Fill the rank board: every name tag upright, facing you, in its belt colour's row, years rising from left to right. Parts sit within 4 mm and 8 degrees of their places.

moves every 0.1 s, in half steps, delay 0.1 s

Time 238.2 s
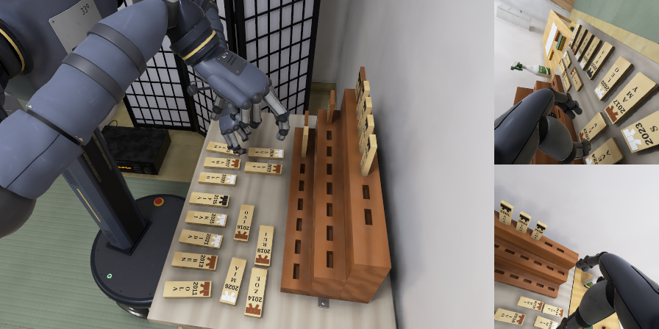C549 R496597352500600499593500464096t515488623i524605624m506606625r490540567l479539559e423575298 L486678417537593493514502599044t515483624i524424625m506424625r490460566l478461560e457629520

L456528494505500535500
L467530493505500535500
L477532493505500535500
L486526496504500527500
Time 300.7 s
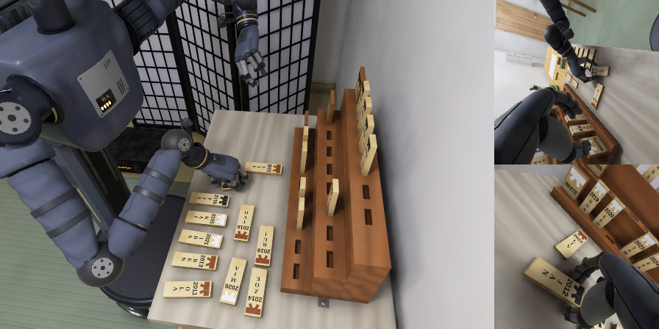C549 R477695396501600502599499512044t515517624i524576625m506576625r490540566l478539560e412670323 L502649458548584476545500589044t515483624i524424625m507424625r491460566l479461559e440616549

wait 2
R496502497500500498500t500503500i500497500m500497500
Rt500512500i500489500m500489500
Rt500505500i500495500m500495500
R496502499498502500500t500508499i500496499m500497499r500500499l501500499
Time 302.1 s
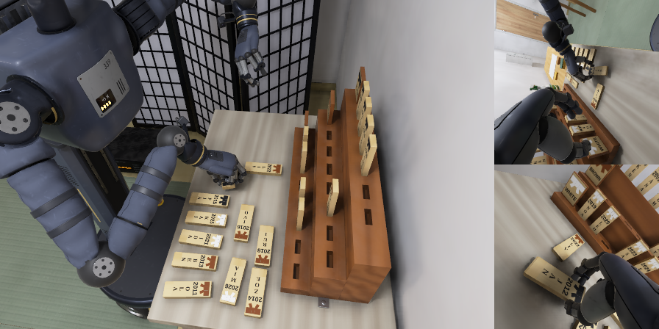C549 R479687395512599491597490520030t515525624i523570625m506570624r490540560l479539554e416667322 L502649458548584476545500589044t515483624i524424625m507424625r491460566l479461559e440616549

R523430481477480479500r500501497l500501498
R530430476477480479500e546450486
R532434472479482479500e541448483
R536436471479482479500e533450482
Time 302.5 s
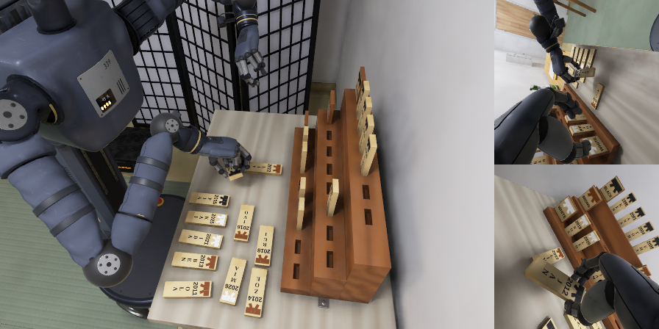C549 R485673391528594479591480535030t515525624i523570625m506570624r490541557l479540552e422657317 L502649458548584476545500589044t515483624i524424625m507424625r491460566l479461559e440616549

R539438469477480477500r500501499l500501499e527450481
R541440467477480477500
R541442467479482479500
R543444466479482479500r499502499l500501500
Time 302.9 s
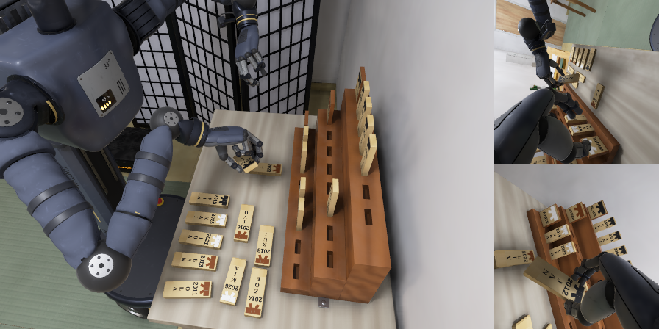C549 R495658384547583469581473552030t515525624i523570625m506570624r490541557l478541551e425646310 L502649458548584476545500589044t515483624i524424625m507424625r491460566l479461559e440616549

R545446466479480477500
R545448464477480477500
R548450462477482479500
R550452462479482479500
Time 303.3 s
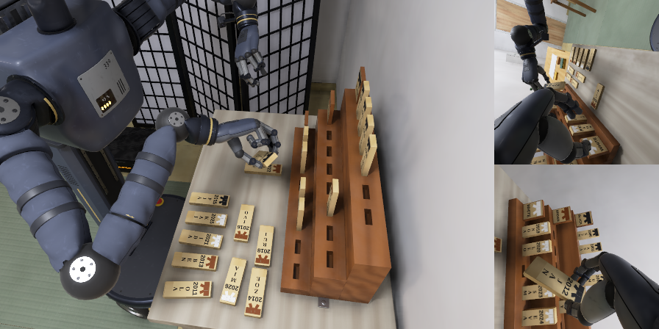C549 R507646376565567464567471568030t515525624i523570625m506570624r490543556l478542551e423637304 L502649458548584476545500589044t515483624i524424625m507424625r491460566l479461559e440616549

R549452464479480477500e504458486
R552454463479480477500
R554456463479482477500
R554458463477482479500
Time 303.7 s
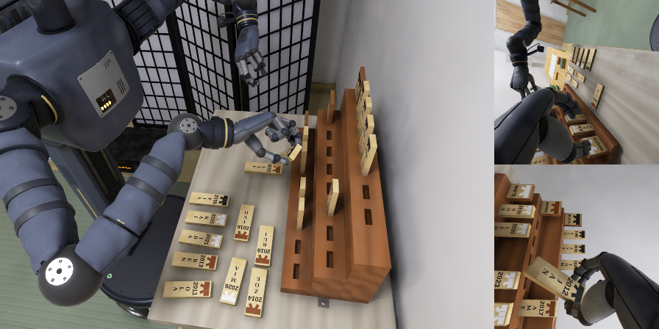C549 R522633368582546466550474583030t515525624i523570625m506570624r490543556l478542551e421629299 L502649458548584476545500589044t515483624i524424625m507424625r491460566l479461559e440616549

R556460461477480479500
R560462462479480477500
R562466462479480477500
R563470464479480479500
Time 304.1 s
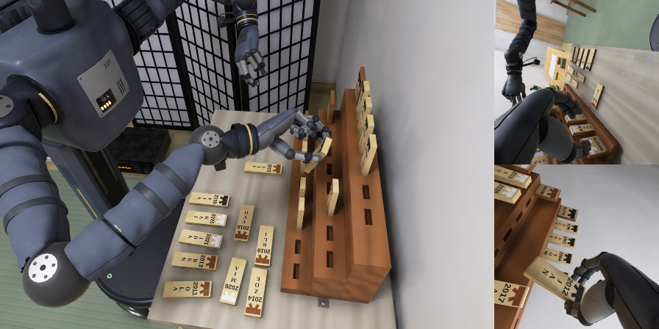C549 R534624361591529471535481592030t515525624i523570625m506570624r490543556l478542551e421622297 L502649458548584476545500589044t515483624i524424625m507424625r491460566l479461559e440616549

R565474467479480479500
R562482472477480477500t502528491m500487496
R554490477479482479500
R536498485484486484500
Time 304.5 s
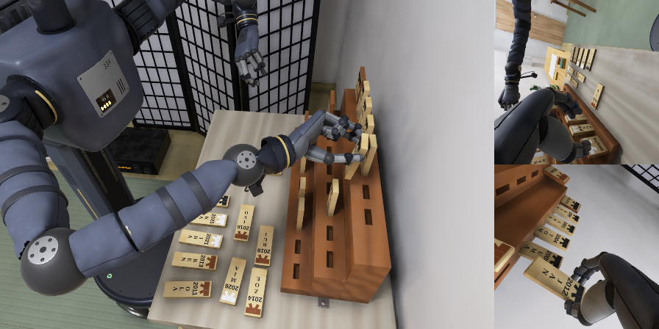C549 R550618355598509482519494598030t515525624i523570625m506570624r490543556l478542551e426613300 L502649458548584476545500589044t515483624i524424625m507424625r491460566l479461559e440616549

R521502491489490488500
R506504497
R498502498498500498500
hold
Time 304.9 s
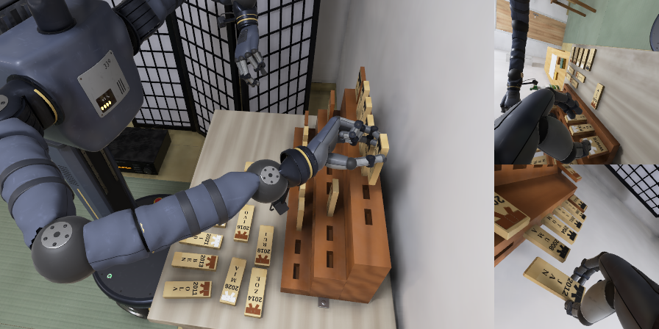C549 R554618353599501488512499599030t515525624i523570625m506570625r490543556l478542551e428613302 L502649458548584476545500589044t515483624i524424625m507424625r491460566l479461559e440616549

hold
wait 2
R494502499
R494502501
hold
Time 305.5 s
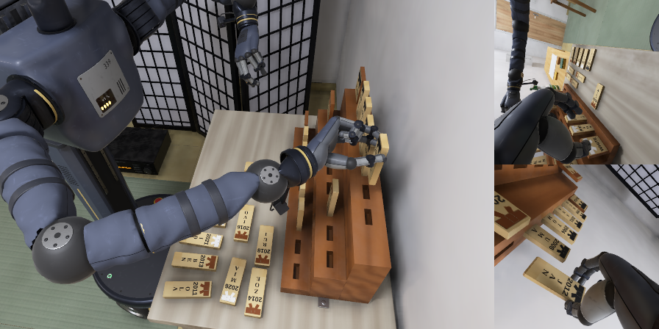C549 R554618353599500487513499599030t515525624i523570625m506570625r490543556l478542551e428613302 L502649458548584476545500589044t515483624i524424625m507424625r491460566l479461559e440616549

hold
hold
R496518497
R496534497
R496540497
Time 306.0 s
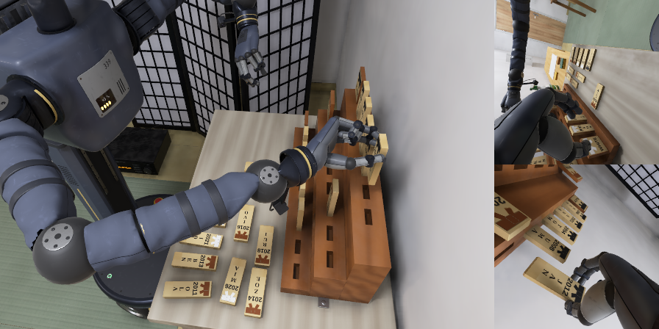C549 R554621353599500487513500599030t515525624i523570625m506570625r490543556l478542551e428616302 L502649458548584476545500589044t515483624i524424625m507424625r491460566l479461559e440616549

R497538495
R496524497
hold
hold
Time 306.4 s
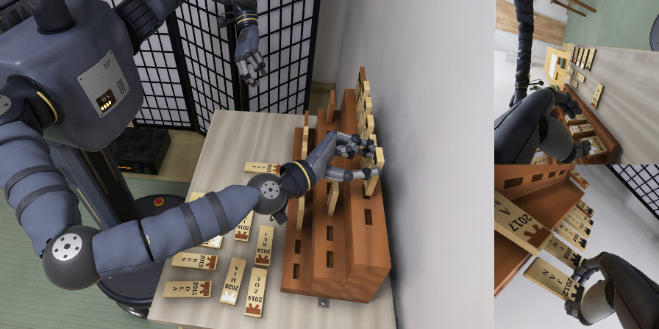C549 R554627353599500487513499599030t515525624i523570625m506570625r490543556l478542551e428621302 L502649458548584476545500589044t515483624i524424625m507424625r491460566l479461559e440616549

hold
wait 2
R494504499
R494508499
R494512497
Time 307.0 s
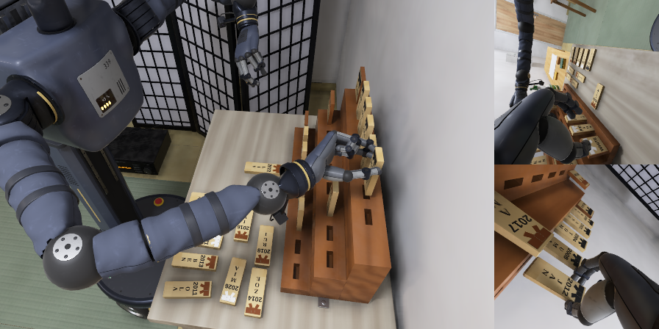C549 R554627353599500487513500599030t515525624i523570625m506570625r490543556l478542551e428621302 L502649458548584476545500589044t515483624i524424625m507424625r491460566l479461559e440616549

R496512497
R496514499
R496514499
R496512499
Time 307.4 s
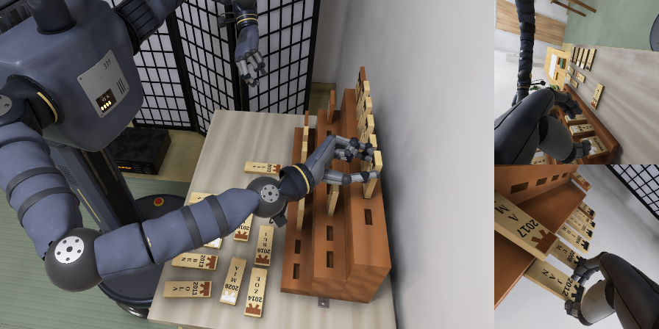C549 R554630353599500487513499599030t515525624i523570625m506570625r490543556l478542551e427623303 L502649458548584476545500589044t515483624i524424625m507424625r491460566l479461559e440616549

R496512499
R496512499
R496512499
R496512499
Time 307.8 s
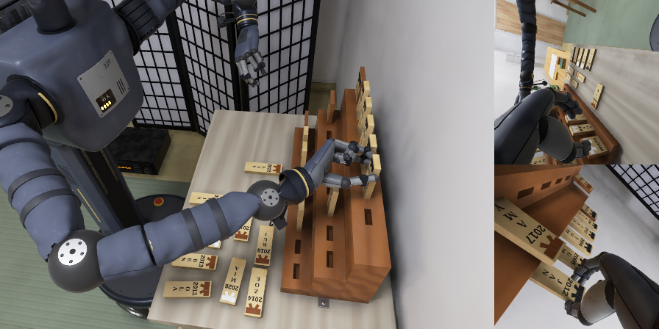C549 R554632353599500487513499599030t515525624i523570625m506570625r490543556l478542551e427625303 L502649458548584476545500589044t515483624i524424625m507424625r491460566l479461559e440616549

R494510499
hold
hold
hold
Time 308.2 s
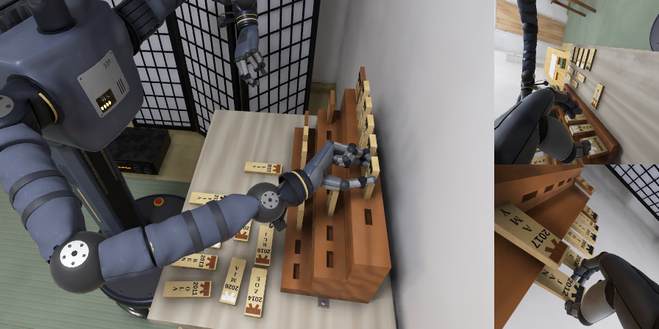C549 R554634353599500487513499599030t514525624i523570625m506570625r490543556l478542551e427626303 L502649458548584476545500589044t515483624i524424625m507424625r491460566l479461559e440616549

Rt501516496i499492498m500492498
R496500497t500502500i500499500m500499500
Rt500499500i500501500m500501500
Rt500498500i500503500m500503500
R494502499t500497500i500504500m500504500
R492500501502502500500t500494500i500505500m500505500r500499502l500499501
